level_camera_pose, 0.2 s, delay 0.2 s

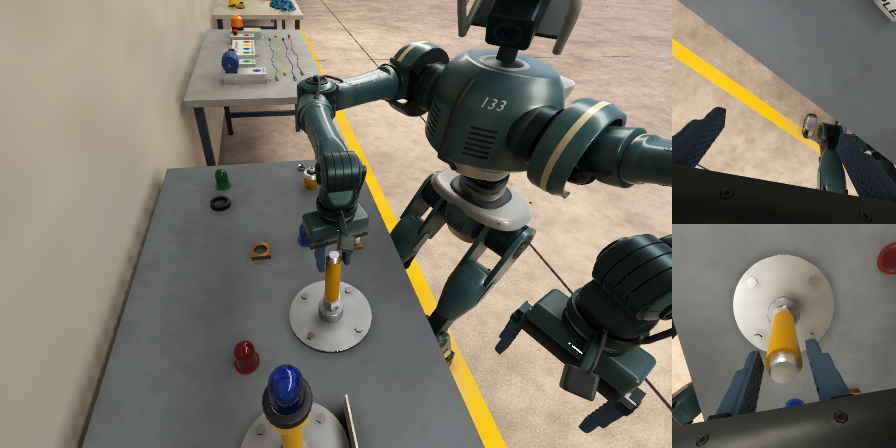R 17 505 461, 0 100 1, -92 0 -39, 43. L 291 439 203, 0 100 0, -57 0 82, 110. Base. Camera 684, 3 66 75, 100 -4 0
R504626365500600501408500461043 L573610301500600500443500582110 B500500500

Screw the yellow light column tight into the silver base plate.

R504632365499600501460501408043
